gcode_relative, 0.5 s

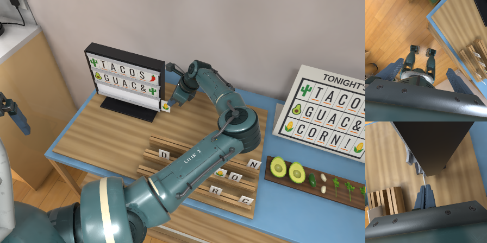R 496 -462 129, 26 36 -89, 81 -58 0, 1. L 289 -7 380, 0 0 -100, 0 -100 0, 110. Base. Camera -98 -272 832, 56 -23 -80, -30 -95 7

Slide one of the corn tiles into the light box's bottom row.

T1 G91 G1 X14.1 Y20.5 Z-0.2 A0.0 B0.0 C0.0 S0.2
